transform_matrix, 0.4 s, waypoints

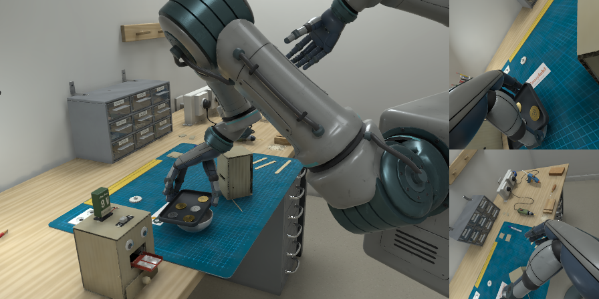R 503 -95 356, 41 76 -51, 57 -65 -50, 93, tips 15 -10 122, 21 103 119, 4 105 123, -13 105 119, -28 101 98. L 494 206 56, -18 20 -96, -85 -52 5, 85, tips 16 2 123, 21 -99 120, 4 -98 123, -13 -94 120, -28 -94 102. Camera -146 610 453, 74 -57 -35, -62 -79 -1
right matrix: 0.710 0.574 0.408 0.503 0.087 -0.646 0.759 -0.095 0.699 -0.503 -0.508 0.356; gripper: 0.093; thumb: 0.015 -0.010 0.122; index: 0.021 0.103 0.119; middle: 0.004 0.105 0.123; ring: -0.013 0.105 0.119; little: -0.028 0.101 0.098
left matrix: 0.491 -0.853 -0.177 0.494 -0.831 -0.520 0.200 0.206 -0.263 0.049 -0.964 0.056; gripper: 0.085; thumb: 0.016 0.002 0.123; index: 0.021 -0.099 0.120; middle: 0.004 -0.098 0.123; ring: -0.013 -0.094 0.120; little: -0.028 -0.094 0.102

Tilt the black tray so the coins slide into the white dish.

right matrix: 0.710 0.574 0.407 0.503 0.087 -0.646 0.758 -0.094 0.698 -0.503 -0.509 0.356
left matrix: 0.644 -0.740 -0.193 0.510 -0.751 -0.660 0.027 0.213 -0.148 0.128 -0.981 0.070; gripper: 0.070; thumb: 0.016 -0.032 0.120; index: 0.021 -0.081 0.124; middle: 0.004 -0.087 0.123; ring: -0.013 -0.091 0.120; little: -0.028 -0.095 0.102
